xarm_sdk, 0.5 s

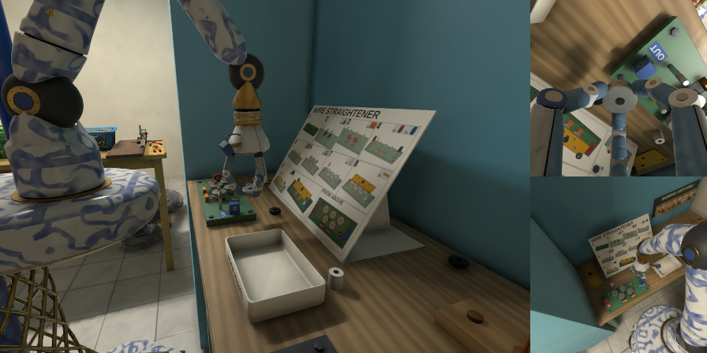R 434 -47 81, 3 3 -100, -28 96 2, 34, tips 0 -22 146, 22 12 146, -23 14 146. Base. Camera 285 -586 280, 31 90 -29, 95 -32 1
arm.set_servo_cartesian([433.8, -46.5, 80.7, 179.0, 2.1, -163.7])
arm.set_gripper_position(201)
arm.move_thumb(0.0, -22.5, 145.8)
arm.move_index(21.6, 12.2, 146.0)
arm.move_middle(-23.4, 13.7, 145.8)
base.move(0.0, 0.0, 0.0)

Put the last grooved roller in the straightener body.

arm.set_servo_cartesian([414.5, 33.8, 82.9, 179.0, 3.0, -149.7])
arm.set_gripper_position(112)
arm.move_thumb(0.0, -12.8, 141.9)
arm.move_index(8.7, 4.4, 140.1)
arm.move_middle(-10.7, 7.6, 140.8)
base.move(0.0, 0.1, 0.0)
